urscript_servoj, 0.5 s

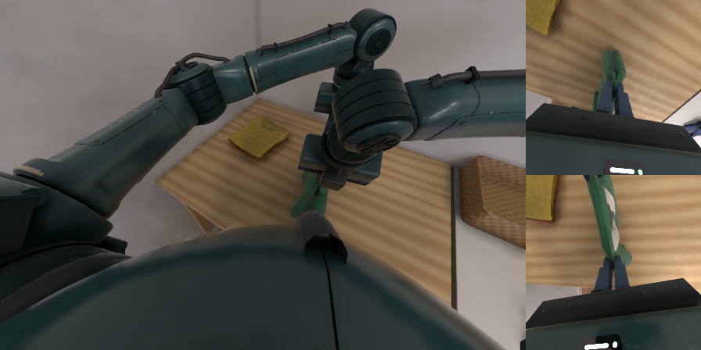R joints 100 25 -89 130 82 -95 110, 345 -52 980, 34 -3 -94, -8 -100 0, 7. L joints 87 -2 -74 67 81 -103 63, 490 -63 977, 0 -1 -100, -7 -100 1, 7. Torso joints 356. Base. Head 14 53. Camera 102 18 1276, 59 15 -79, 25 -97 0
servoj([1.7522, 0.4303, -1.5601, 2.2741, 1.4248, -1.6503, 1.9142]) # right
rq_move(240) # right
servoj([1.5119, -0.0264, -1.2918, 1.1770, 1.4120, -1.7967, 1.1054]) # left
rq_move(238) # left
set_torso([0.356])
set_base([0.000, 0.000, 0.0000])
set_head([0.2482, 0.9187])

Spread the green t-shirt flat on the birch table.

servoj([1.7406, 0.3795, -1.5704, 2.2401, 1.4071, -1.6478, 1.9318]) # right
rq_move(238) # right
servoj([1.4951, 0.0169, -1.2915, 1.2211, 1.4078, -1.7960, 1.1020]) # left
rq_move(240) # left
set_base([0.000, 0.000, 0.0003])
